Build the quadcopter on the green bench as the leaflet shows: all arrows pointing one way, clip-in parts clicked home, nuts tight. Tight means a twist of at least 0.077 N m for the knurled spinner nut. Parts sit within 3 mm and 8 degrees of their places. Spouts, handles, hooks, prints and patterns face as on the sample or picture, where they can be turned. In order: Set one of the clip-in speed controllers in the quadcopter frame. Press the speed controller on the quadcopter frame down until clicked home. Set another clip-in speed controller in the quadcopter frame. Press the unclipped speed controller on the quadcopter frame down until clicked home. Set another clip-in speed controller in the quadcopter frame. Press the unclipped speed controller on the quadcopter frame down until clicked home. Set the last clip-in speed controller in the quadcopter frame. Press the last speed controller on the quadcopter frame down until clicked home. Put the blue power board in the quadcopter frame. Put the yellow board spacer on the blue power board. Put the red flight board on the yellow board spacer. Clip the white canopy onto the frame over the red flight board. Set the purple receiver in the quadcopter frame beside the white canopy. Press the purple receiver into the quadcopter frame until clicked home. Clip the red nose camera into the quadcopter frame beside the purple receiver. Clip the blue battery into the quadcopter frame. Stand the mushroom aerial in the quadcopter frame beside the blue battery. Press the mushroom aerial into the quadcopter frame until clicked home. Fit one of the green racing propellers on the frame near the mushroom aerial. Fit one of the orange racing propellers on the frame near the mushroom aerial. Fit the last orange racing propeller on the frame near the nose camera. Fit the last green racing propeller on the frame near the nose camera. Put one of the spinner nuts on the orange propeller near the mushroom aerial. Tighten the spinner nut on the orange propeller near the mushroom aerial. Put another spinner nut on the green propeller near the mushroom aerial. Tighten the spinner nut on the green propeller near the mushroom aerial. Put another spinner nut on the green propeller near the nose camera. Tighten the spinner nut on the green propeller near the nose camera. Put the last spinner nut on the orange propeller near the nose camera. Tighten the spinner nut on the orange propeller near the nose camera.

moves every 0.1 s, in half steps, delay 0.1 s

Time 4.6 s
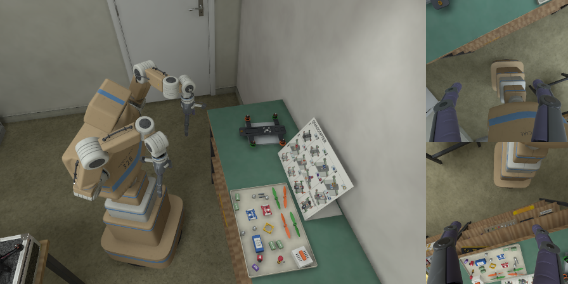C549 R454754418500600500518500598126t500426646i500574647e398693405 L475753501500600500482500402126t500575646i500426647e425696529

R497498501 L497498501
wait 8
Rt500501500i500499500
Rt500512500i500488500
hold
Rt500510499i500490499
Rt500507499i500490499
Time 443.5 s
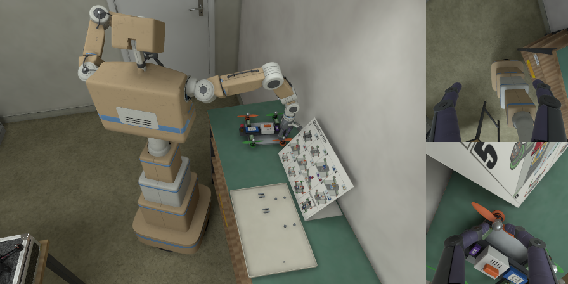C549 R603801520500600500433500426027t500478646i500521646e566687505 L414753611500600500597500476126t500575646i500426647e364663593

R499498497500386500500
R497498498500384500500
R497496498500384500500e496502523
R497496498502386501500t500504500i500495500e499504509
R498498499502384501500e500504500
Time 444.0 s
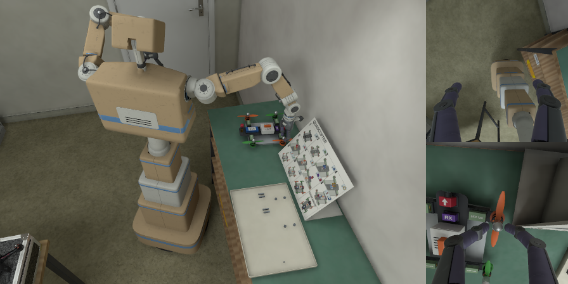C549 R603801520500600499531499405026t500478646i500521646e565686513 L414753611500600500597500476126t500575646i500426647e364663593

R497498498500392500500t500504500i500495500e503508499
R498496499501430498500t500504500i500498500
R497494501501474498500t500504500i500500499
Rt500499500i500499499
R497496498500500500500t500504498i500491497
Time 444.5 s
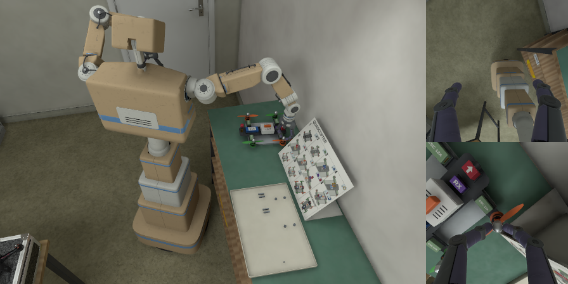C549 R603802520500600500580500441018t500484646i500518647e565686513 L414753610500600500597500476126t500575646i500426647e364663593

R498496496500508500500t500508497i500484495
R497496498500548500500t500505498i500490497
R497496498500592500500
R497496498500612500500t500505498i500491497
R497496498500616500500t500507498i500489496
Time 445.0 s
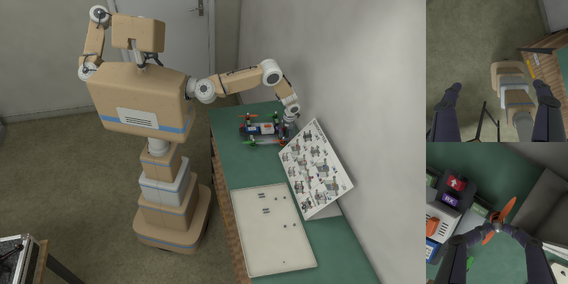C549 R603802520500600500548500412015t500484645i500516646e565686510 L414753610500600500597500476126t500575646i500426647e364663593

R496496500501618498500t500508497i500487495
R496496500501618498500t500509497i500485494
R496496500500620500500t500510496i500483493
R496496500500620500500t500511495i500481492
R496496500500620500500
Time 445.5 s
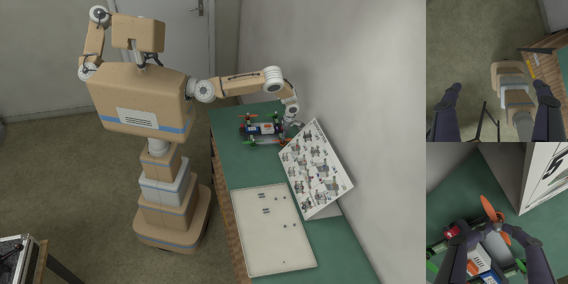C549 R603802520500600500446500416014t500485645i500516646e567689502 L414753610500600500597500476126t500575646i500426647e364663593

R496496500500618500500t500510496
R496496500501618498500
R496496500501618498500
R496494500500618500500
R496494500500616500500
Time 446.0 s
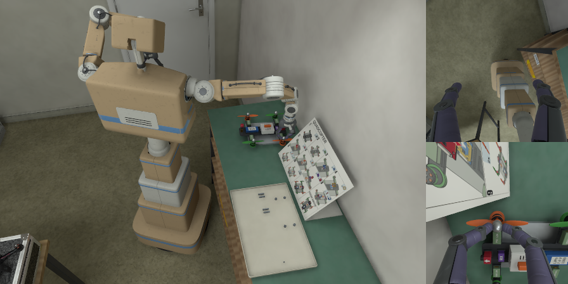C549 R603802520500600500400500506014t500485645i500515646e568695494 L414753610500600500597500476126t500575646i500426647e364663593

R496496500501618498500
R497496501501620498500
R497496501501620498500
R496496500500620500500
R497496501503620499500t500512495i500484493
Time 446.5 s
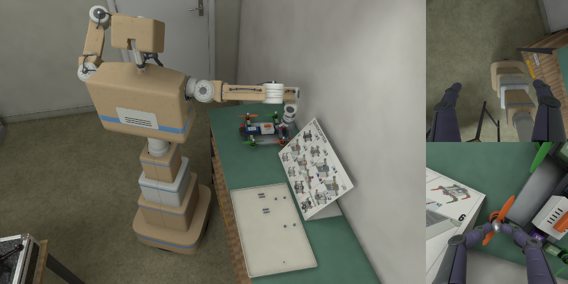C549 R603802520500600499458501591014t500483646i500514646e568700491 L413753610500600500597500476126t500575646i500426647e364663593

R498496499501618498500
R497496498501616498500
R496496500500618500500
R497496498500620500500
R497496498501616498500
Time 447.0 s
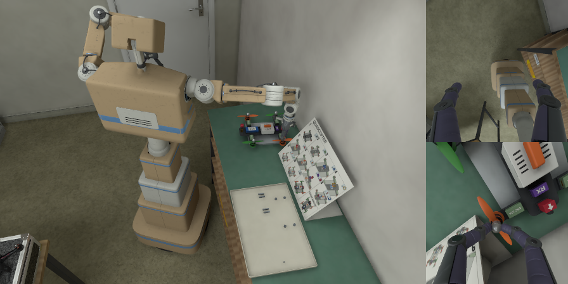C549 R603802520500600499559501581014t500484645i500514645e568701490 L414753610500600500597500476126t500575646i500426647e364663593

R497496498501620498500
R496496500501612498500t500510497i500488496
R496496500500574500500t500503499i500496499
R497496498500534500500t500499500i500501500
R497494498501500498500t500496500i500502500
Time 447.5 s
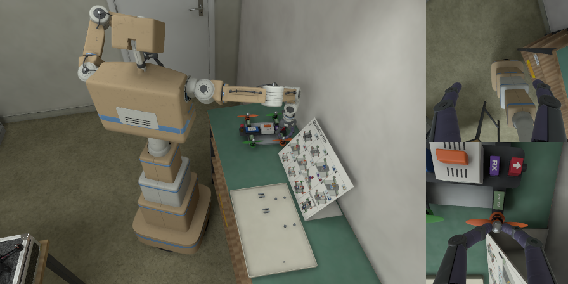C549 R603802520500600499600501507015t500484646i500516646e568702490 L414753610500600500597500476126t500575646i500426647e364663593

R497492498501476498500t500496500i500502500
R498492496500436500500
R496494495500398500500i500503500
R495494497500380500500t500499500i500503500
R495496497500378500500i500503500
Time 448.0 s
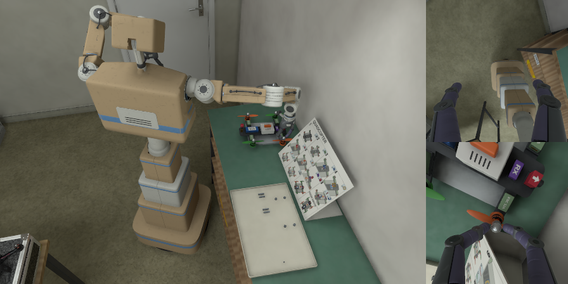C549 R603802520500600500583500556023t500479646i500519646e568702490 L414753611500600500597500476126t500575646i500426647e364663593

R497494498500378500500
R498494496500378500500
R496494495500376500500
R494494494500380500500
R495494497500378500500
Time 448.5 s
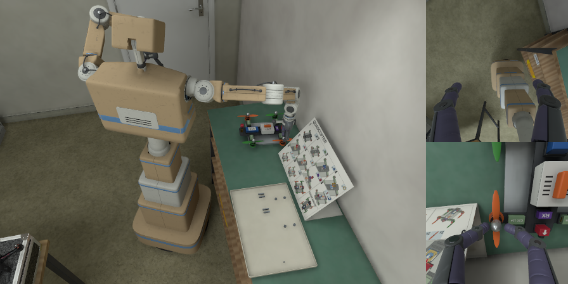C549 R603802520500600500487500599026t500479646i500521646e568700491 L414753611500600500597500476126t500575646i500426647e364663593

R495494497500378500500
R496494495500380500500
R498494496500378500500
R496496495500378500500
R495496497500378500500
